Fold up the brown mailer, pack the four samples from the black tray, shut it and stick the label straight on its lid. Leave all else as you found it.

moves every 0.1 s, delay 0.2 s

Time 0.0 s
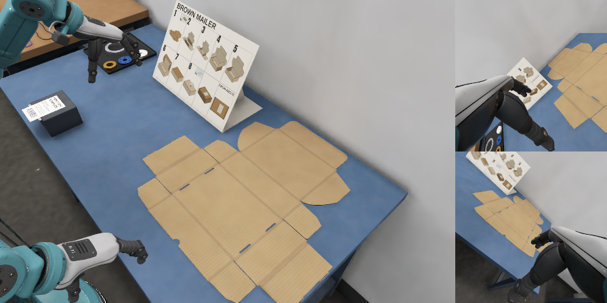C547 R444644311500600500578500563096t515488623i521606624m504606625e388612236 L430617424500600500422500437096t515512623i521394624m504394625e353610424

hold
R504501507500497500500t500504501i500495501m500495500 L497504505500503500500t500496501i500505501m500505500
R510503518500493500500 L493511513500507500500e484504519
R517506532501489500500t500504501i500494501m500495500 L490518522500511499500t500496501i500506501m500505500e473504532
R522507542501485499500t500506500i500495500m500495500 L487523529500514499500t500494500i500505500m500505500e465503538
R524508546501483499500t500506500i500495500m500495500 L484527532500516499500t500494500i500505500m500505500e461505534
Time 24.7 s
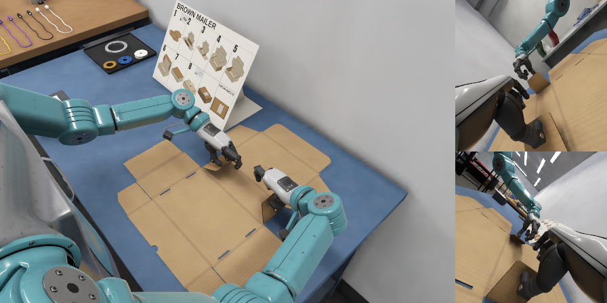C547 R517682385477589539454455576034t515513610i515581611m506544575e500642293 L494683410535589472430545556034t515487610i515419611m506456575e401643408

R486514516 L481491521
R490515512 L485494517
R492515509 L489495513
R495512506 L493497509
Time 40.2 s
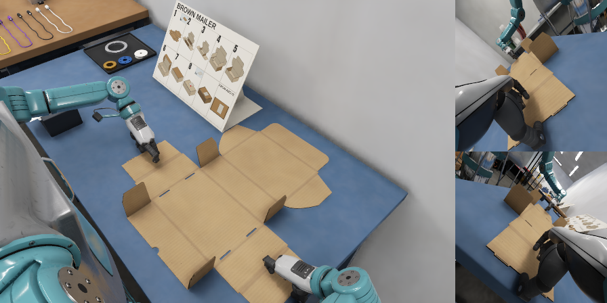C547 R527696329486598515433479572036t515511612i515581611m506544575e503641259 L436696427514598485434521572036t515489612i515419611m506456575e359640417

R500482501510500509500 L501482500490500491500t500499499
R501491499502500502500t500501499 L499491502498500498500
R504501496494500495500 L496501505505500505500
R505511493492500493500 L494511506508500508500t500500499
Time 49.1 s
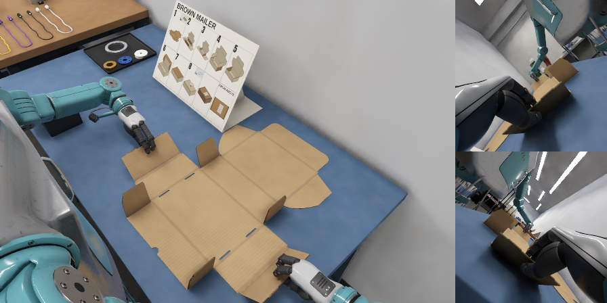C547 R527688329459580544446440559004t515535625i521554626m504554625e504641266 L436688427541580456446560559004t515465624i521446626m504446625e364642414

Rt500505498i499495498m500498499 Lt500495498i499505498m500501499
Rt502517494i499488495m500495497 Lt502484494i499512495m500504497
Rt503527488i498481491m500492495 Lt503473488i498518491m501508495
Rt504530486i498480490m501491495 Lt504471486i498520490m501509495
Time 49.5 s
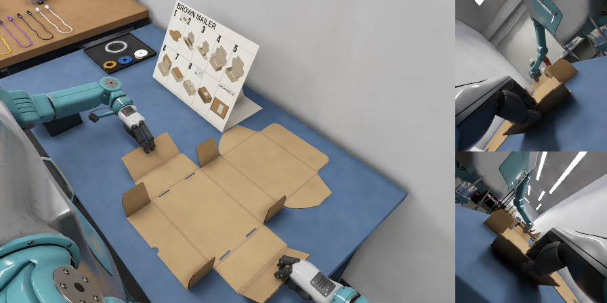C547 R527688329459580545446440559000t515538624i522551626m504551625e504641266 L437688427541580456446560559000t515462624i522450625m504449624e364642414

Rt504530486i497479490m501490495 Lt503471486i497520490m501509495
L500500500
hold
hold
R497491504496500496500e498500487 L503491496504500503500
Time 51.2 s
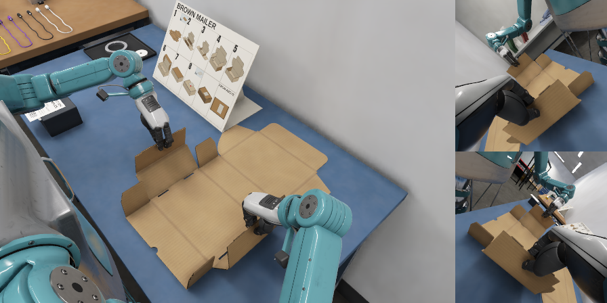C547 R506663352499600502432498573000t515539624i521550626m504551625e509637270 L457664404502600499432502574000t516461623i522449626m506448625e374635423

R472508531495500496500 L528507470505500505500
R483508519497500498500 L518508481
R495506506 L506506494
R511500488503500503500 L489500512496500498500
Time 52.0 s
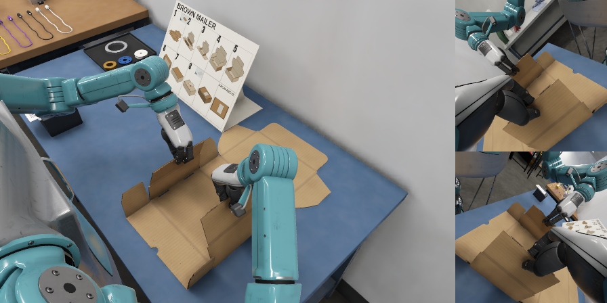C547 R502662356501600501432500574000t515539624i521550626m504551625e509637274 L461662400501600500432500573000t516460623i522449626m507448625e379635423

R534518463515500514500 L466518537485500486500
R522514476510500509500 L478514524490499490500
R509507490504500504500 L491507511
hold
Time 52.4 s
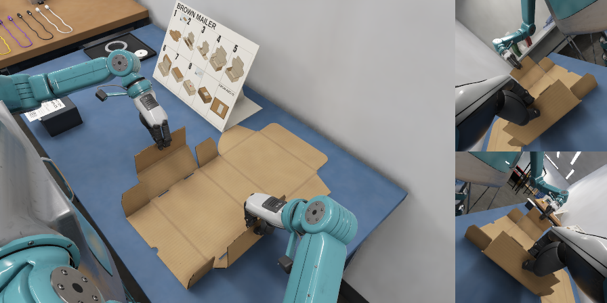C547 R514666343485597518434476572000t515539624i521550626m504551625e507637258 L450667412516597483434523571000t516460623i522449626m507448625e360635421

hold
hold
Rt502515494i498489495m501495497 Lt502486495i498511495m498507496
Rt501500500i500499500m500499500 Lt501500500i500501500m500501500
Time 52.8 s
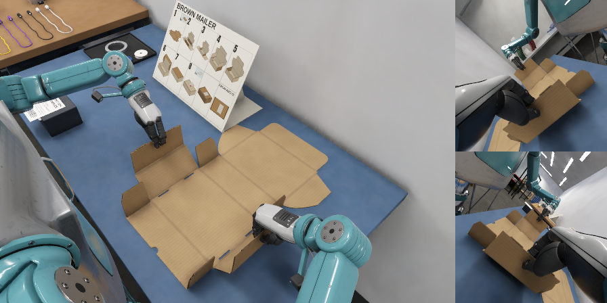C547 R514667342483597520435474571000t515539624i521550626m504551625e506637258 L449667413518597482434526571000t516461623i522449626m507448625e360635421

Rt500499500i501501500m500501500 L500500500500501501500t500501500i500499500m501499500
Rt500499500i501501500m500502500 Lt500501500i501499500m501498500
Rt500499499i500503500 Lt500501499i500496500m501498499
Rt500499500i500507502m500503500 Lt500501499i500495500m501497500
Rt501495500i500508499m500507500 Lt500507500i501485499m500491501
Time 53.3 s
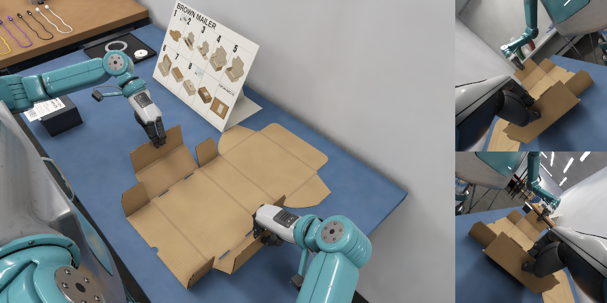C547 R515667342483597520435474571001t515535625i521550626m504553625e506637258 L449667413517597482434525571002t516465624i522449626m508447625e360635421

Ri500511499m500507500 Lt500515500i501479498m498487500
Rt500497500i500507499 Lt500514501i500482499m498487500
Rt500501500i500504500 Lt500507501i499491500m498490500
Rt500503500 Lt500501500m498494500
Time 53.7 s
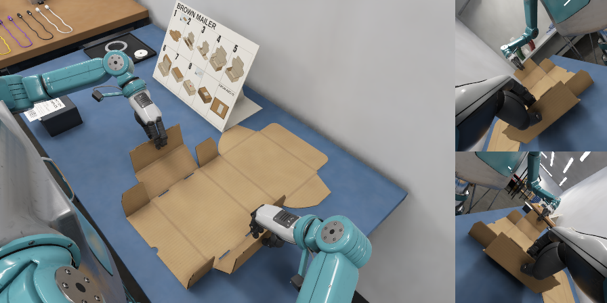C547 R515667342483597520435474571014t515531624i521559625m504560625e506637258 L449667413517597482434525571025t515475624i522433625m507436625e360635421

Ri500499500 Lt500499500
hold
Lm499500500
hold
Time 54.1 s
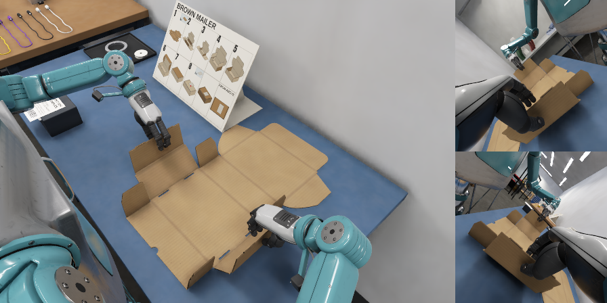C547 R515667342483596520435474571013t515533625i521561625m504561626e506637258 L449667413517597482434525571035t515478624i521428626m505428625e360635421

hold
R501492500 L499493501
R502479499499500499500 L499480502
R496471505498500498500 L506472507501500500500
R483470517497500498500 L520472515501500501500
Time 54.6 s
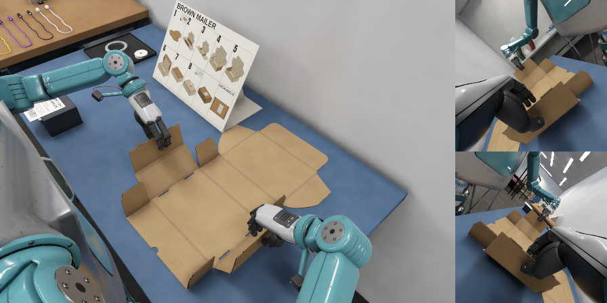C547 R515665342483597519434474571012t515533624i521560625m504561626e508636258 L448665414517597481434525571035t515478624i521428626m504428625e360634422

R472477530496500497500 L534479522
R466488538496500496500 L543489527
R464501542496500496500 L546500524
R465512542496500497500 L548508518500500499500
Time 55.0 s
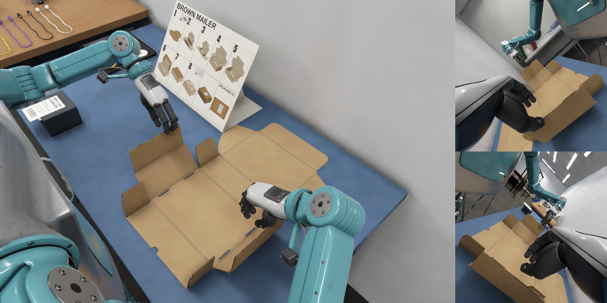C547 R507654351487598515434481572012t515533624i521560625m504561626e510635267 L458655421516597482434524571035t515478624i521428626m504428625e375630427

R467518541496500497500 L542519511
R468521540496500496500e485510540 L530531504500499499500
R471528535497500496500 L517535501500499499500
R477538527497500496500 L507532499
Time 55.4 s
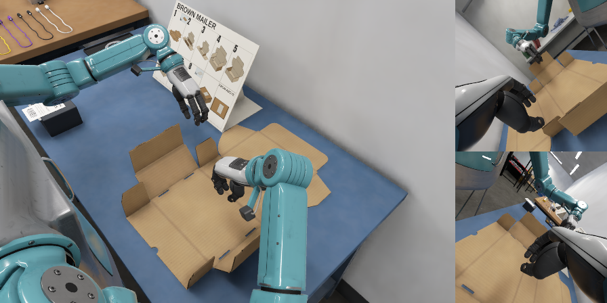C547 R491661370493600507433490573012t515533624i521560625m504561626e506639285 L478662427517597481434525571035t515478624i521428626m504428625e394629425

R485546517497500496500 L502522499
R491547510497500497500
R495542505498500497500 L500502500
R496534503498500498500
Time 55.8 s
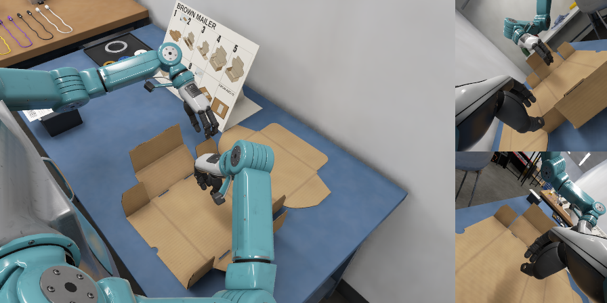C547 R484678378498600502432497573012t515533624i521560625m504561626e500643292 L479671427517597481434526571035t515478624i521428626m504428625e396631422

R498521502
R499509501500500499500
R500502500
hold
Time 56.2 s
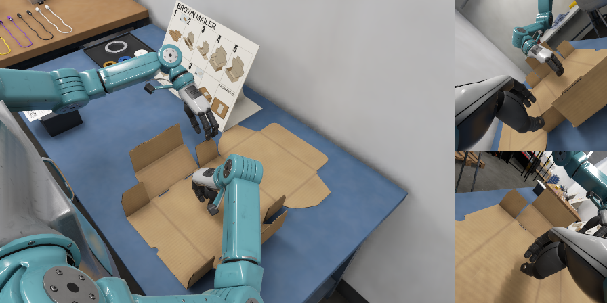C547 R483688379500600500432500573012t515533624i521560625m504561626e497645293 L479672427517597481434526571035t515478624i521428626m504428625e396631422

hold
R500506500 L500507500
R499512500 L500514499
R499515500 L501522498
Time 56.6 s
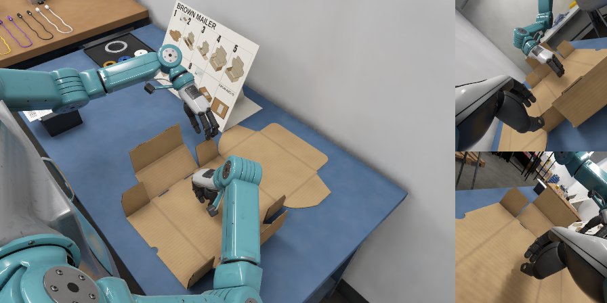C547 R483688379501600500432500573012t515533624i521560625m504561626e497645293 L479672427517597481434526571035t515478624i521428626m504428625e396632422

R499514501 L502525497
R499513501 L502522497
R500512500 L502515497
R500508499
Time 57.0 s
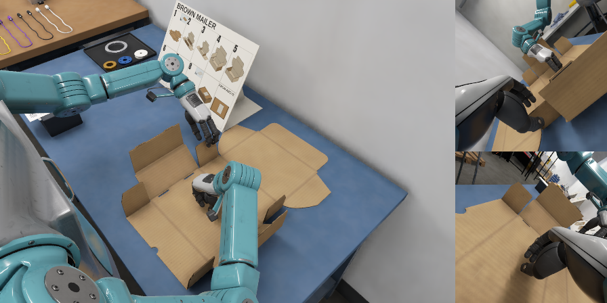C547 R483695380500600500432500573012t515533624i521560625m504561626e495646293 L480682426517597481434526571035t515478624i521428626m504428625e398634419

L501503500
R500505499
hold
Rt499500500
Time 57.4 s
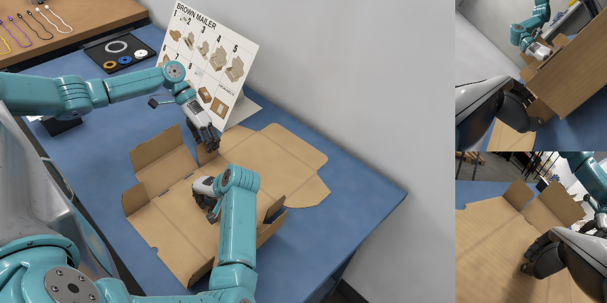C547 R483695380501600501432500573012t516533624i521560625m504561626e495646293 L480684426517597481434526571035t515478624i521428626m504428625e399634419

hold
hold
L500500501
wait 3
Lt500495500i500506500m500505500
Ri500501500
Rt498500500 Lt500495500i500506500m500505500
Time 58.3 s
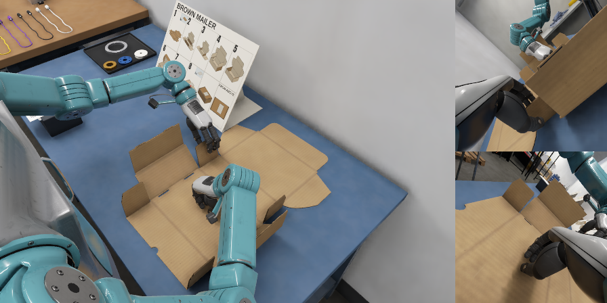C547 R483695380501600500432500573012t516533624i521560625m504561625e495646294 L480684426517597481434526571030t515476624i521431626m504431625e399634419

Lt500496500i500506500m500505500
Lt500496500i500506500m500505500
Lt500496500i500506500m500505500
Lt499496500i500506500m500505500
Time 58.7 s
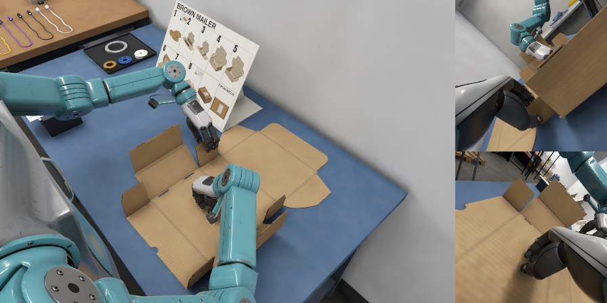C547 R483695380501600500432500573012t515533624i521561625m504561625e495646294 L480683426517597481434526571018t516471624i521439626m504437625e399634419

Lt499496500i500506500m500505500
Lt500495500i500507500m500505500
Ri500500501 Lt500495500i500507499m500505500
Lt500495500i500505499m500505500
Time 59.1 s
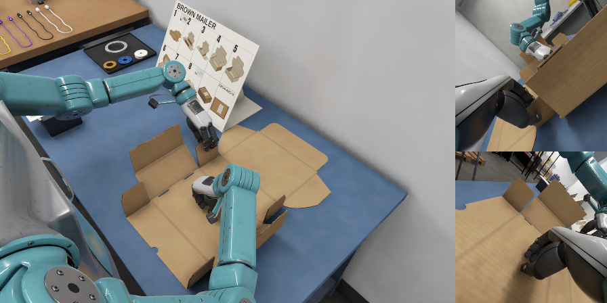C547 R483695380501600500432500573012t515533624i521560625m504561625e495646294 L480684426517597481434526571006t515466624i521446626m504443625e399634419

Lt500495500m500505500
L502500500502500502500t500494498i499505498m500501499
Ri500502500 L503499498506500506500t502483493i499513495m500504497
Rt498501500 L504499495512499507500t503474487i498519491m501507495
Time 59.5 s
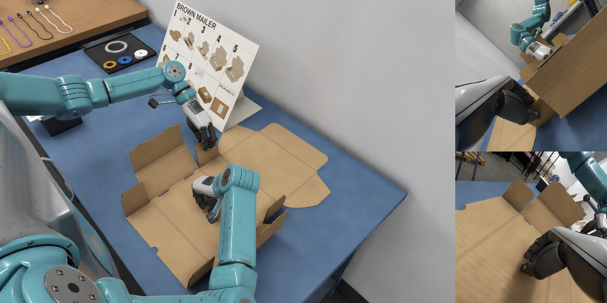C547 R483695380500600501432500573012t515533624i521559626m504561625e494646294 L480683426516597482434524571000t515463625i521448626m504447626e399634419

L502498493517499504500t503472486i497521489m501508495
L498497490520499498500t503472487i497522489m501509496
L495496488521499492500m500508496
L492497487520499487500
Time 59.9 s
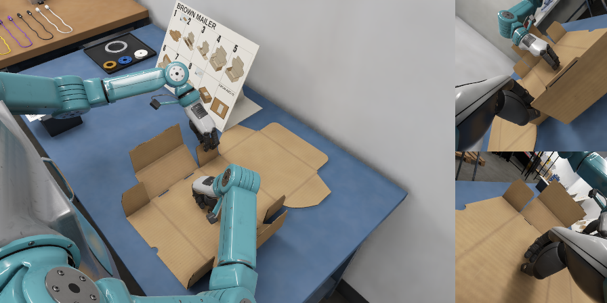C547 R483695380500600500432500573012t515533624i521560625m504561625e495646293 L481683423513599509432503573000t515461624i521450625m505449624e395635420

L489498487517500484500t504471486
L487499488515500483500e457510496
L487501488514500484500
L487502487511501489500
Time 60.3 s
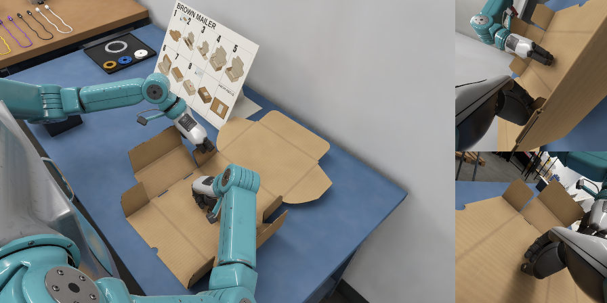C547 R482695380500600500432500573011t515534624i521561625m504561625e494646293 L478681420532590530431500573000t514461624i520450625m504449624e378640418

L486502487505501495500
Rt498498500 L486502487
L486503487498500502500
Rt498497500 L486505487497500504500
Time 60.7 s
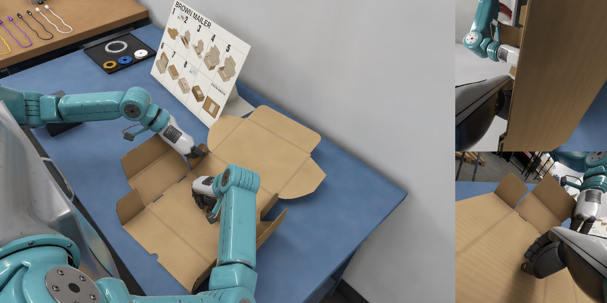C547 R482695380500600500432500573010t515535624i521560625m504561625e495646293 L473681415541583538432500573000t514461624i520449625m504449624e368642416

L487508487496500504500
L487512487495501505500t505471486m500506497
L486516487495501506500
L486520488494501507500m500507496
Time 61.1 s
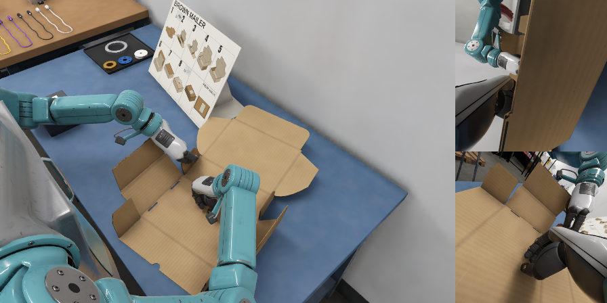C547 R482695380500600500432500573012t516533624i521560625m504561625e494646293 L468682410538586535431501573000t512461624i520449626m504449624e365642416

Ri500502501 L486525488494501508500
L488525489
Ri500503501 L491519492497501505500
Rt497500501 L493516494
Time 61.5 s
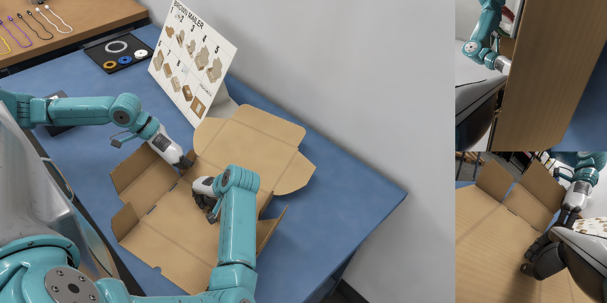C547 R482695380500600500432500573012t515532624i521559625m504561625e494646293 L465685408534589531431501572000t509461623i520448626m503449624e364642415

hold
hold
L495512496498502503500
Ri500502500 L496508498499501502500
R501502500 L498505499500500501500
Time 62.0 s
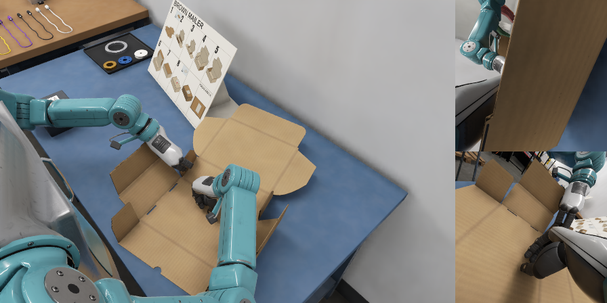C547 R483695380500600500432500573012t516533625i521561626m504561625e495646293 L465685408533589531431501572000t509461623i520448626m503449624e363642415

R500499499 L500502500500500501500
R501494499501500500500i500499500 L501502499
R502490499t500500499 L502500500500501500500t506471486
R502492499t502501500i500498500 L504500501
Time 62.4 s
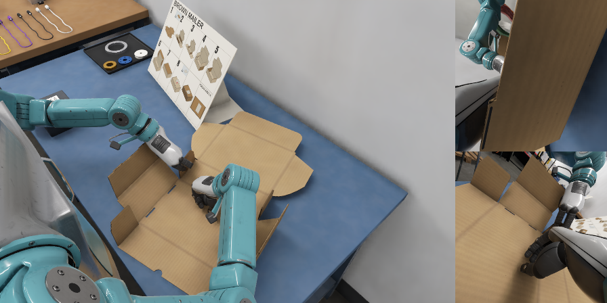C547 R483695379501600500432500573014t513532625i521563626m504561625e495646293 L465686408533589532430500571000t513461623i520449626m503449624e363643415

R501496499500501500500t502501500 L507500504
R501499499500502500500 L513500506500501500500t505472487i498521490
R502499499 L519500508500502500500
R502500499500501500500 L522500510500503500500
